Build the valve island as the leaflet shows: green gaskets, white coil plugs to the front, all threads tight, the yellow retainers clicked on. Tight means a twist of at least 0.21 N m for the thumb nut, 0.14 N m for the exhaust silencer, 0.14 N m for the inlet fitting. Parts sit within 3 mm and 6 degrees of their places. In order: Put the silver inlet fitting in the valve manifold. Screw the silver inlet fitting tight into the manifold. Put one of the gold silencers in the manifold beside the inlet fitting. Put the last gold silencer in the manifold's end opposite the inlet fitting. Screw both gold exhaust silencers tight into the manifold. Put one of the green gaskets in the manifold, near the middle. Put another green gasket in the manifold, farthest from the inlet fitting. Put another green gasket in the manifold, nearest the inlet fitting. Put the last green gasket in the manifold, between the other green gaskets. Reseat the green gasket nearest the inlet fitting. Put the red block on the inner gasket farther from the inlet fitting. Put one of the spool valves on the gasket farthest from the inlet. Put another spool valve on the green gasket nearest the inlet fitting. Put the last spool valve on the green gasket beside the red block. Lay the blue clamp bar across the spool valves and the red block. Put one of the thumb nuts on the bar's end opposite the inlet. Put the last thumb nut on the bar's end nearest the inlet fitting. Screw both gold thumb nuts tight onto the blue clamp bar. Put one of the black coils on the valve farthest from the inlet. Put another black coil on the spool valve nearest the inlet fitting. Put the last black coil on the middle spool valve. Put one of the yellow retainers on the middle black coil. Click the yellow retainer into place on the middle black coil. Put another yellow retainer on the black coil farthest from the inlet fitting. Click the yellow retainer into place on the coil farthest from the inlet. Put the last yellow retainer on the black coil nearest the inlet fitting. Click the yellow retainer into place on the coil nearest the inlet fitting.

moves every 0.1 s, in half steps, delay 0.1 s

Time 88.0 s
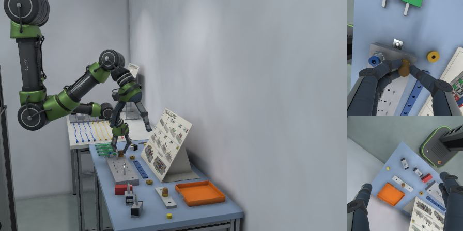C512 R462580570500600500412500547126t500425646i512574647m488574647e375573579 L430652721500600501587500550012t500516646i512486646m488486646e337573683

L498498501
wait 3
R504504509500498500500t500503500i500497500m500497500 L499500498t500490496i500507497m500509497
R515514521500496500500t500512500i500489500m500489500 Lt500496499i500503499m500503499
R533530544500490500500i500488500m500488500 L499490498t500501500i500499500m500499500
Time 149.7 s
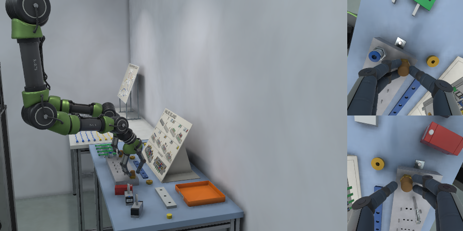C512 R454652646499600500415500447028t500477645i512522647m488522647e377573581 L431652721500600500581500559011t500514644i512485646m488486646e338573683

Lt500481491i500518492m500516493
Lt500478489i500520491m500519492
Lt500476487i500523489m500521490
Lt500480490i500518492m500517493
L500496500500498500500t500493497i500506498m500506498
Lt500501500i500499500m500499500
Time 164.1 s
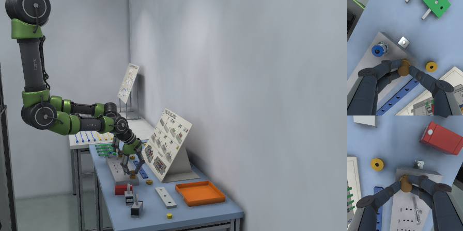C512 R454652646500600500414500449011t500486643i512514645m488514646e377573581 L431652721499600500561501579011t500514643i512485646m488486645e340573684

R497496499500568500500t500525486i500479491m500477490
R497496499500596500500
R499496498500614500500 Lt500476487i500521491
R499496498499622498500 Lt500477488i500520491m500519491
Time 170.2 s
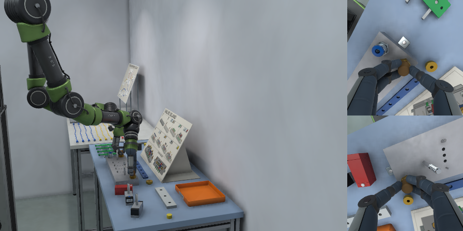C512 R453652645500600500495500600009t500487644i512510645m488518646e397567603 L431652721499600500561501579012t500514644i512485646m488486645e340573684

L497498499500490500500t500502500i500498500m500498500
L497500499500454500500t500503500i500497500m500497500
L497500499500414500500t500503500i500496500m500496500
L497500499501384502500t500503500
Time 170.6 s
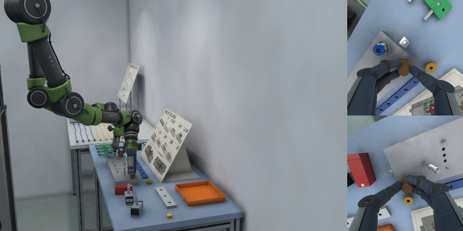C512 R453652645500600500495500600009t500487644i512510645m488518646e397567603 L430652721499600499549501587018t500518644i512482646m488483646e343573685

L498498501503374501500
L498498501503370501500t500502500i500498500m500498500
L497498499501370502500t500502500m500498500
L497498499501370502500t500502501m500498501
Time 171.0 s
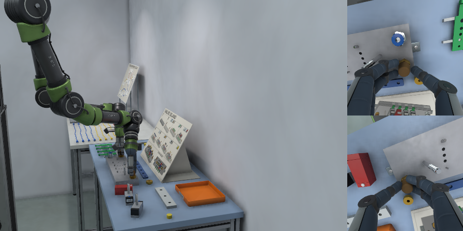C512 R453652645500600500495500600009t500487644i512510645m488518646e397567603 L430652722501600499476501597024t500521644i512479646m488480646e354572687

L496498497499370503500t500502501i500499500
L496498497499370503500m500499501
L496498497499378503500m500499500
Rt500526486i500484492m500471486 L498498496499414503500
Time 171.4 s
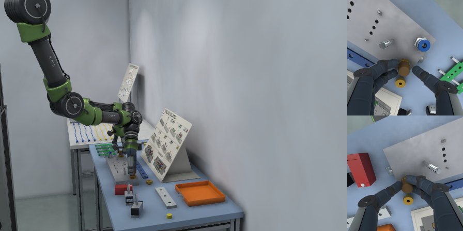C512 R453652645500600500495500600009t500487644i512510645m488518646e397567603 L430652721501600500415501552027t500523645i512478646m488478647e366570691

L499498498499456503500
L499498498t500501500
hold
hold
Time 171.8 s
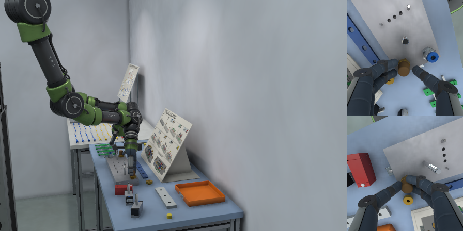C512 R453652645500600500495500600009t500487644i512510645m488518646e397567603 L429652721499600500403500526028t500523645i512478646m488478646e368569693

Lt500495500i500504500m500505500
Lt500495500
L499498498500502500500i500504500
Lt500495500i500504500m500505500
L499498498500502500500t500495500i500504500m500505500
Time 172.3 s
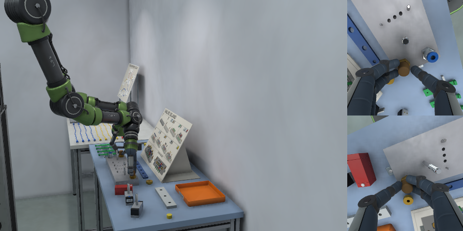C512 R453652645500600500495500600009t500487644i512510645m488518646e397567603 L430652721499600500404500527020t500519645i512482646m488482646e368569693

L499500498500510500500t500499500i500501500m500501500
L500500500500544500500t500493497i500505498m500506498
L500500500499582498500t500485493i500511496m500512495
L500500500499612498500t500483492i500512495m500513495
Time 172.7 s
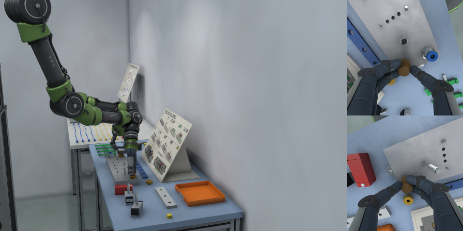C512 R453652645500600499495500600009t500487644i512510645m488518646e397567603 L430652721499600500408500540014t500516645i512484646m488485646e366570691

L500498500500624500500i500512495
L500498500500630500500t500483492i500512495m500513495
L502498499502632499500
L502498499501632497500i500513495m500513494
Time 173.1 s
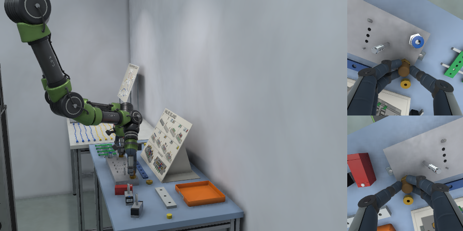C512 R453652645500600499495500600009t500487644i512510645m488518646e397567603 L430652722499600499459501591012t500515644i512485646m488486646e355572688

Rt500525487m500470485 L502498499501630497500m500514494
L501498497501630497500t500483492
L501498497501628497500
L501498497501620497500
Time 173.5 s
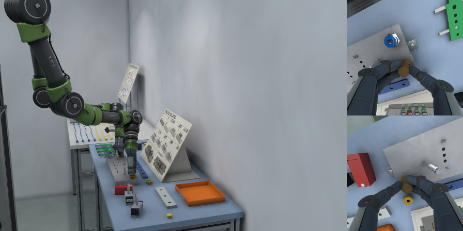C512 R453652645500600500495500600009t500487644i512510645m488517646e397567603 L430652722499600499536501593012t500515644i512486645m488486646e343573685

L501498497499610498500
R504496500502502499500 L501498497501588497500
L501498497500554496500
hold
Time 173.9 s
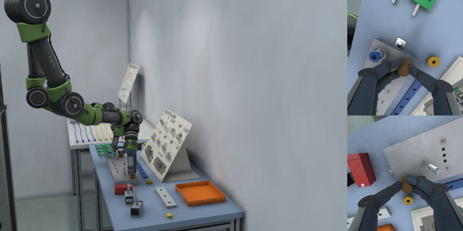C512 R453652645499600500495500600009t500487644i512510645m488518646e397567603 L431652721498600500584501555012t500515644i512485646m488486646e338573683

L500498500499506498500
hold
hold
hold
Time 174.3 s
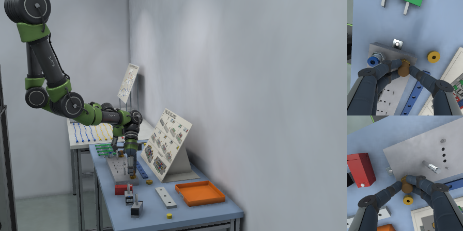C512 R453652645499600500495500600009t500487644i512510645m488518646e397567603 L431652721499600500587501550012t500514644i512485646m488486646e338573683

L497496499500498500500t500490496i500508497m500508497
L497496499500492500500t500499500i500501500m500501500
L496498500500464500500t500501500i500499500m500499500
L496498500500432500500t500502500i500497500m500498500
L496498502500406500500t500503500i500496500m500497500
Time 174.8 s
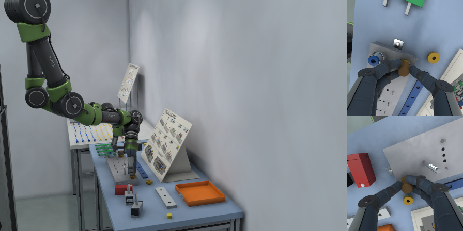C512 R453652645499600500495500600009t500487644i512510645m488518646e397567603 L430652721499600499580501560015t500517645i512484646m488484646e339573683

L498498501503388501500t500503500i500496500m500497500
L498498501503378501500t500502499
L498498501503372501500
L497498499503370501500t500502500i500499500m500498500
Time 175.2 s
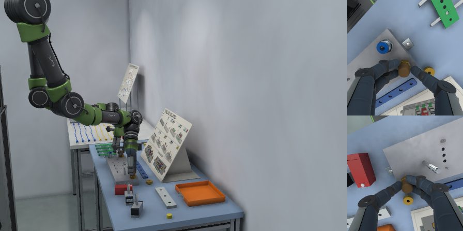C512 R453652645499600500495500600009t500487644i512510645m488518646e397567603 L430652722499600499526501597022t500520644i512481646m488481646e346573686

L499498498501370502500i500499500m500498500
Ri500485492m500469484 L498498496501370502500
L498498496499370503500t500501501i500499501
L496498496499370503500t500501501i500498501m500499500
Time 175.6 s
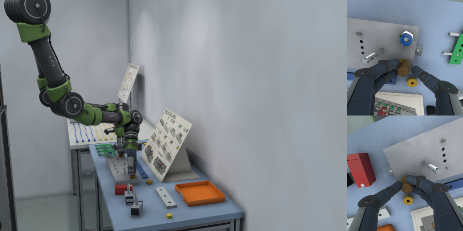C512 R453652645499600500495500600009t500487644i512510645m488517646e397567603 L430652722500600500450500587025t500521644i512480646m488479646e359571689

L497498495499370503500t500502501
L497498495499390503500m500499500
L498498496499432503500
hold
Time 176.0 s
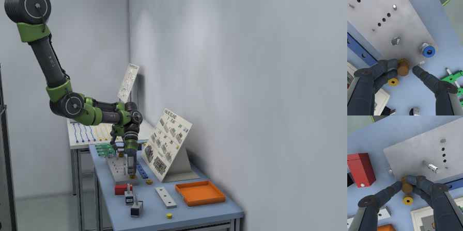C512 R453652645499600500495500600009t500487644i512510645m488517646e397567602 L429652721500600501405500532028t500523645i512478647m488478646e368569692

hold
hold
L499498498497500499500t500497500i500504500m500503500
Lt500488500i500512500m500511500
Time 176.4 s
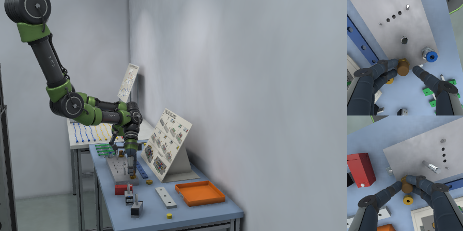C512 R453652645499600500495500600009t500487644i512510645m488517646e397567602 L429652721499600500403499526027t500523646i512478647m488478646e368569693

L499498498499502498500t500496499i500503499m500503499
Lt500487495i500510496m500510497
Lt500480489i500517492m500516493
L497500499500508500500m500516493
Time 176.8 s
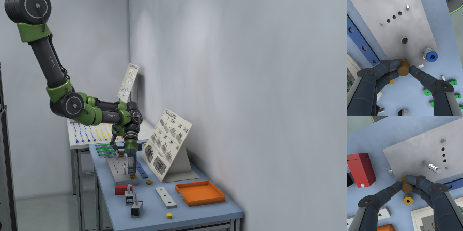C512 R453652645499600500495500600009t500487644i512510645m488517646e397567602 L429652721500600499404500527013t500514643i512484646m488484646e368569693

Rt500524488m500469483 L500498500500542500500t500483492m500515494
L500498500500576500500i500516494
L500498500500588500500t500484493
L500498500502580499500
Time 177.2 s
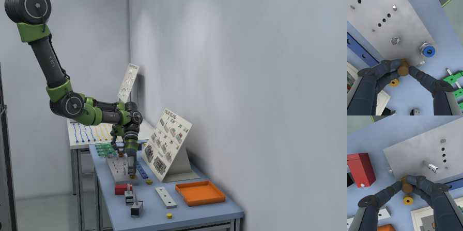C512 R453652645499600500495500600009t500487644i512510645m488517646e397567602 L429652722500600499418500558012t500513643i512484646m488485645e364570691

L500498500502570499500t500481491i500519493m500517493
L499498498502566499500t500478489i500521491m500519492
R499498498500500500500 L499498498500484500500t500477488i500522490m500520491
hold
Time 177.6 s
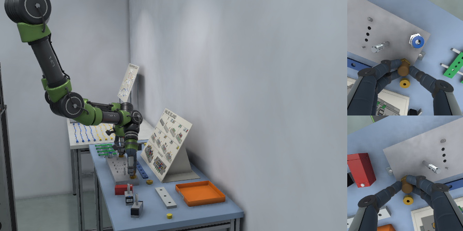C512 R453652645499600500495500600009t500487644i512510645m488517646e397567603 L430652722500600499440501580011t500513643i512485646m488486645e360571689

hold
Li500521491
hold
L500498500500506500500t500476487i500521490m500521490
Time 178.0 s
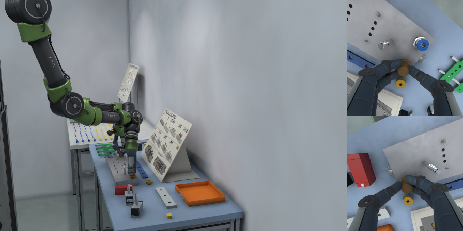C512 R453652645499600500494500600009t500487644i512510645m488517646e397567602 L430652722500600499428501569011t500513643i512485646m488486645e362571690

L500498500500524500500
L500498500500542500500
L499498498502552499500
L499498498502556499500t500479489i500520491m500518492
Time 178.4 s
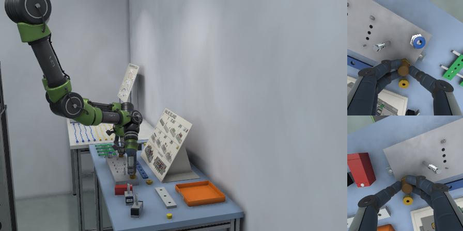C512 R453652645499600500494500600009t500487644i512510645m488517646e397567602 L430652722500600499443501582011t500513643i512485646m488486645e359571689

L499498498500558500500t500476487i500523490m500520491
L499498498501558502500
L497498499501558502500
L496500497501558502500i500525488m500518491
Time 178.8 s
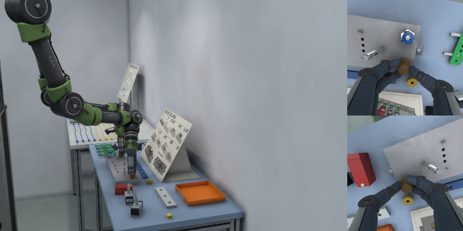C512 R453652645499600500494500600009t500487644i512510645m488517646e397567602 L431652722499600499474501597010t500513643i512483646m488488645e354572687

L495500498500560500500
L494500496500554500500
Ri500486493m500468482 Lt500477488i500527487m500515492
L492498497503516501500
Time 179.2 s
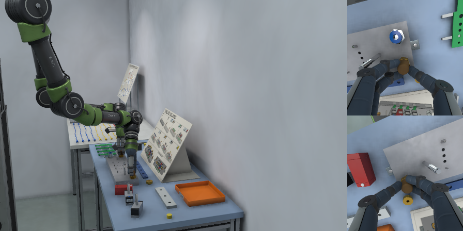C512 R453652645499600500494500600009t500487644i512510645m488517646e396567602 L431652722500600499504501600009t500513643i512482646m488491645e349573686

hold
Lt500476488i500529487
hold
L497498499500500500500
hold
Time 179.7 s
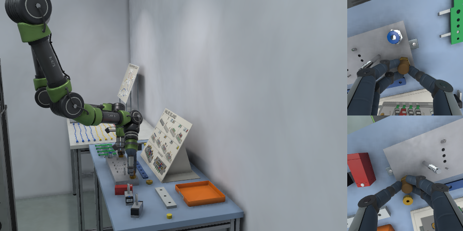C512 R453652645499600500494500600009t500487644i512510645m488517646e396567602 L431652722500600500506500600009t500512643i512482647m488491644e349573686

hold
Li500531485m500509496
hold
L499498498500500500500m500506498
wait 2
Lt500476487i500532484
Rt500515494i500492496m500479491 L496498497t500485493i500520492m500504498
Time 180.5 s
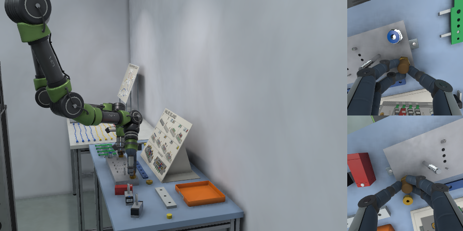C512 R453652645499600500494500600010t500487644i512510645m488517646e397567602 L431652722500600499505501600007t500512643i512482647m488495643e349573686

Rt500503499i500499499m500496499 L492500497t500497499i500504499m500501500
Rt500499500i500501500m500501500 L489500496501502502500t500501500i500499500m500499500
Rt500498500i500503500m500502500 Lt500502500i500498500m500497500
Rt500497500i500504500m500503500 L490500498501502502500t500503500i500497500m500496500
Rt500493500i500509500m500505500 L490500498t500506500i500494499m500489501
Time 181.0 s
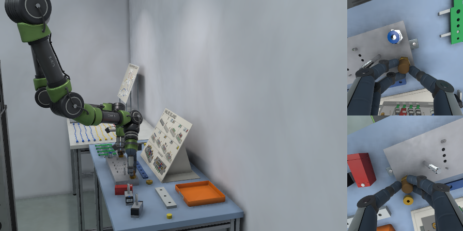C512 R453652644499600500495500600015t500484644i512512645m488521646e397567602 L431652722499600500506500600011t500515644i512479647m488495642e349573686

Rt500492501i500512501m500506500 Lt500509501m500483503
Rt500493501i500513501m500504500 Lt500507501i500498499m500479504
Ri500507501m500499500 Lt500504501i500501500m500479504
Ri500502501m500498500 Lt500502501m500489502
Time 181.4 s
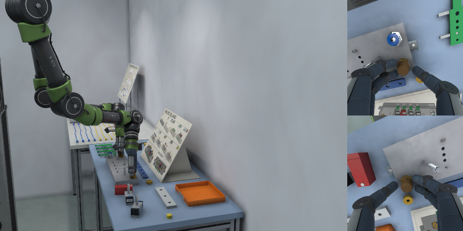C512 R453652645499600500495500600031t500477645i512525646m488525646e397567602 L430652722499600500506500600030t500523645i512476646m488475646e348573686

R499496498 L499494498m500500501
R499488498502500499500 L499486498m500505500
R499472498504500496500i500499500 L500472500
R497452495507500492500 L496454502
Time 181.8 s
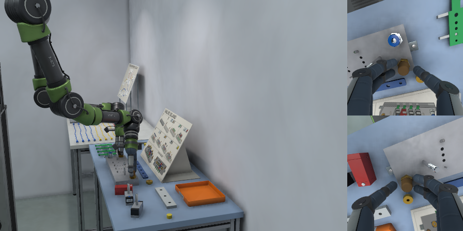C512 R453650645500600501495499600031t500476645i512524647m488524646e396568601 L430650722499600500506500600031t500524645i512477646m488475647e347573686

R498430487509496487500 L488446508500496500500
R499410471511490486500 L473454522500490500500
R504400449508480485500 L455472545500480500500
R511394419504468489500 L432488574500468500500
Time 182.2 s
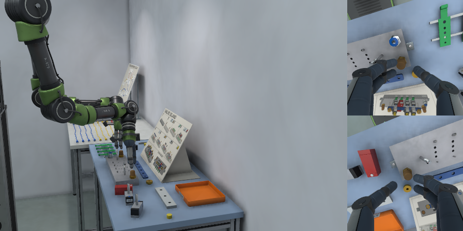C512 R453636641508599507490494599031t500476645i512524647m488524646e388571592 L427642726499600500501500600031t500524645i512477646m488476646e344573685

R516394394496458491500 L416502591502460499500
R518398375491452496500 L408518597502458499500
R518400366487448497500 L417534588502462499500
R520404360487444500500 L435546571502472499500
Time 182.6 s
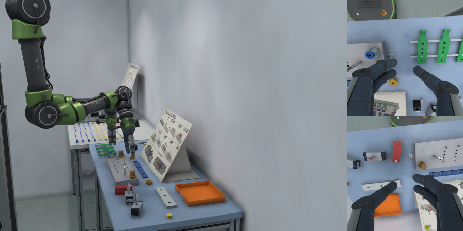C512 R456618621509599507463497593031t500476645i512524647m488524646e377573581 L412645742500600499478501597031t500524645i512477646m488476646e342573684

R522404360487444500500 L456550546503480501500
R523404359486444503500 L478542522
R523402359487444506500 L491528509
R522402360490444507500
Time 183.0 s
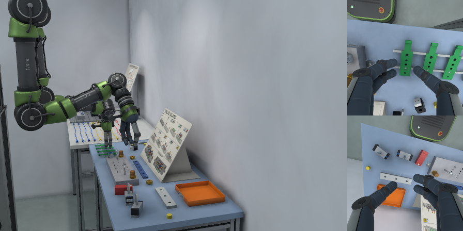C512 R460601597505600503435501576031t500476645i512524647m488524646e370573577 L407652748500600500469500595031t500524645i512477646m488476646e343573685

R520404365492446506500
R519410377494450505500
R515422396496460504500
R510442426497470504500
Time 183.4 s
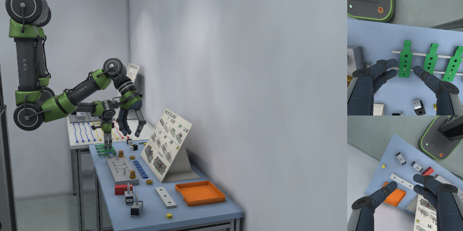C512 R463586576500600501415500553031t500476645i512524647m488524646e373573579 L407653748500600500469500595031t500524645i512477646m488476646e343573685

R506462454497482504500
R503482479
hold
L497500499
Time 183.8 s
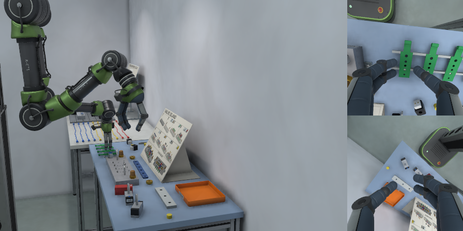C512 R464581570499600500411499546031t500476645i512524647m488524646e377573579 L407653748500600500469500595031t500524645i512477646m488476646e343573685

R497498499
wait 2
L500508500t500503500i500497500m500497500
L501520502t500505500i500495500m500496500
L502536504499502498500t500504500i500496500
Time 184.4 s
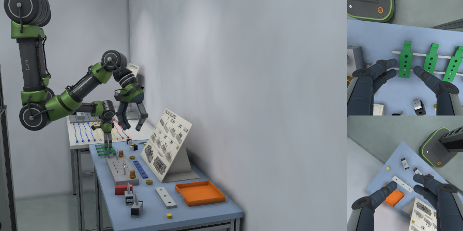C512 R463581570499600500411499546031t500476645i512524647m488524646e377573579 L407654748500600500469500595033t500526645i512475646m488475646e344573686

L502544504
L501542502
L500534500
L497520499
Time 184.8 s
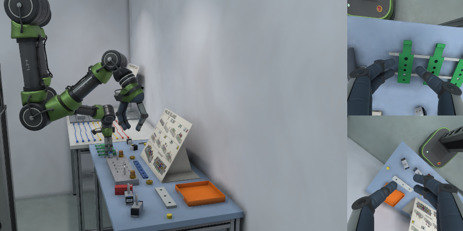C512 R464581570499600500411499546031t500476645i512524647m488524646e377573579 L408661749500600500470500595039t500529645i512472646m488472646e346573687

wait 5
L498500501
hold
hold
hold
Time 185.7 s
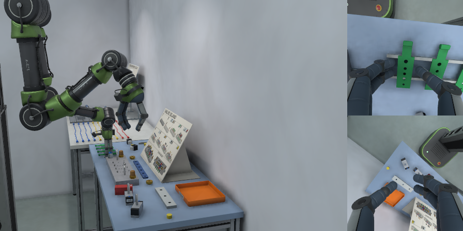C512 R464581570499600500411499546031t500476645i512524647m488524646e377573579 L408663749500600500470500595039t500529645i512472646m488472646e347573688

Lt500495500i500505500m500505500
hold
hold
Lt500495500i500505500m500505500
Lt500496500i500505500m500505500
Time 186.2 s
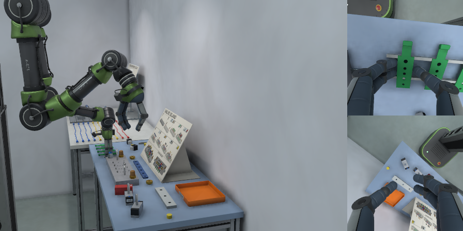C512 R464581570499600500411499546031t500476645i512524647m488524646e377573579 L408663749500600500470500595029t500524645i512477646m488477647e347573688

Lt500499500i500501500m500501500
Lt500499499
Lt500497499i500502499m500502499
hold
